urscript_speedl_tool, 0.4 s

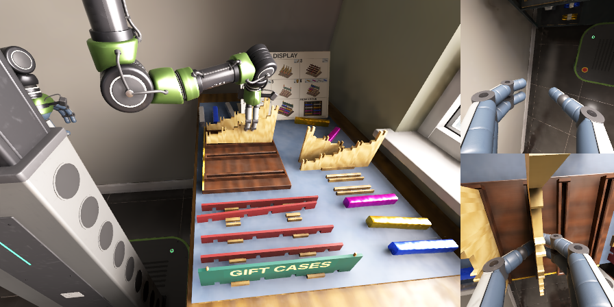R 70 407 649, -3 99 -11, 9 -11 -99, 2, tips 0 -9 144, 12 10 146, -12 10 146. L -589 412 652, 7 90 43, 11 42 -90, 36, tips 0 27 146, 12 -26 147, -12 -26 147. Base. Camera 523, 0 64 77, 100 -1 0

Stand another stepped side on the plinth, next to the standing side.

speedl(in_tool([0.002, -0.002, 0.022, 0.00, 0.00, 0.00]), a=5) # right
rq_move(255) # right
set_thumb([0.000, 0.000, 0.000]) # right
set_index([0.000, 0.000, 0.000]) # right
set_middle([0.000, 0.000, 0.000]) # right
speedl(in_tool([-0.002, 0.000, 0.000, 0.00, 0.00, 0.00]), a=5) # left
rq_move(182) # left
set_thumb([0.000, 0.000, 0.000]) # left
set_index([0.000, 0.000, 0.000]) # left
set_middle([0.000, 0.000, 0.000]) # left
set_base([0.000, 0.000, 0.000])
